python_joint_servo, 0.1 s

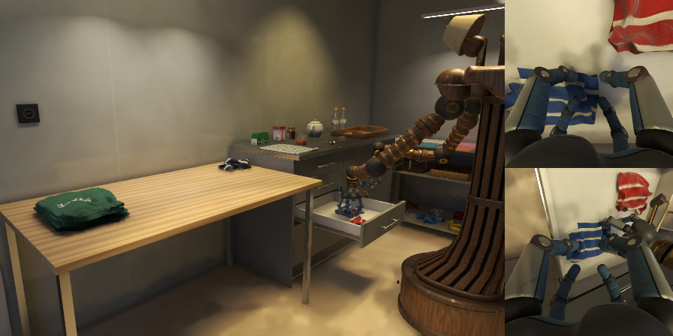R joints 54 37 -81 95 60 -84 -13, 645 -114 658, 1 47 -88, 70 63 34, 59, tips 0 -40 179, 39 0 178, 0 39 178, -39 0 178. L joints 29 44 -90 73 45 -78 4, 655 73 503, 0 0 -100, -70 71 0, 62, tips 0 40 179, 41 0 179, 0 -41 178, -41 0 179. Torso joints 250. Base. Camera -438 2131 1319, 68 -70 -22, -72 -70 0
right.servo_j([0.942, 0.646, -1.407, 1.655, 1.054, -1.468, -0.227])
right.gripper.move(0.059)
right.move_thumb(0.000, -0.040, 0.179)
right.move_index(0.039, 0.000, 0.178)
right.move_middle(0.000, 0.039, 0.178)
right.move_ring(-0.039, 0.000, 0.178)
left.servo_j([0.505, 0.763, -1.572, 1.274, 0.783, -1.356, 0.070])
left.gripper.move(0.062)
left.move_thumb(0.000, 0.040, 0.179)
left.move_index(0.041, 0.000, 0.179)
left.move_middle(0.000, -0.041, 0.178)
left.move_ring(-0.041, 0.000, 0.179)
torso.move(0.250)
base.move(0.000, 0.000, 0.000)

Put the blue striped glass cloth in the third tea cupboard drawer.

right.servo_j([0.944, 0.646, -1.407, 1.659, 1.054, -1.470, -0.226])
right.move_index(0.040, 0.000, 0.178)
right.move_middle(0.000, 0.040, 0.178)
right.move_ring(-0.040, 0.000, 0.178)
left.servo_j([0.509, 0.764, -1.572, 1.284, 0.782, -1.363, 0.073])
